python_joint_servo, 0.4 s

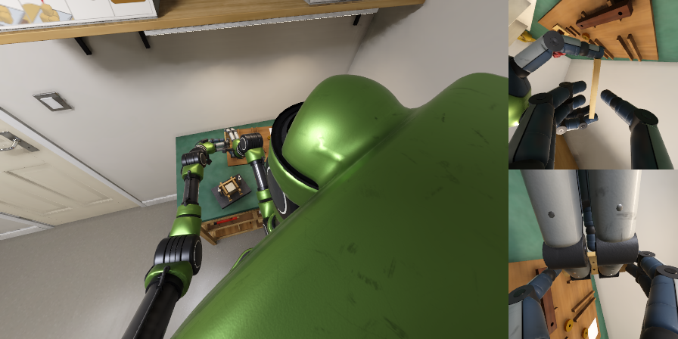R joints 36 -4 120 18 -90 -3, 532 -460 1022, 88 -31 -37, 24 -38 89, 91, tips 0 -54 145, 12 54 146, -12 54 146. L joints -47 40 51 11 -28 -104, 540 -439 1032, -11 -92 -37, 96 -1 -27, 21, tips 0 20 146, 12 -18 147, -12 -18 147. Torso joints 690. Base. Head -54 57. Camera 75 -59 1681, 32 -43 -84, -81 -59 0
right.servo_j([0.624, -0.078, 2.095, 0.313, -1.562, -0.049])
right.gripper.move(0.091)
right.move_thumb(0.000, -0.054, 0.145)
right.move_index(0.012, 0.054, 0.146)
right.move_middle(-0.012, 0.054, 0.146)
left.servo_j([-0.827, 0.696, 0.885, 0.188, -0.487, -1.815])
left.gripper.move(0.021)
left.move_thumb(0.000, 0.020, 0.146)
left.move_index(0.012, -0.018, 0.147)
left.move_middle(-0.012, -0.018, 0.147)
torso.move(0.690)
base.move(0.000, 0.000, 0.000)
head.move(-0.936, 1.003)

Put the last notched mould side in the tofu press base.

right.gripper.move(0.076)
right.move_thumb(0.000, -0.042, 0.146)
right.move_index(0.012, 0.044, 0.147)
right.move_middle(-0.012, 0.045, 0.148)
left.servo_j([-0.832, 0.702, 0.871, 0.180, -0.479, -1.806])
left.gripper.move(0.012)
left.move_thumb(0.000, 0.014, 0.146)
left.move_index(0.012, -0.014, 0.147)
left.move_middle(-0.012, -0.014, 0.147)
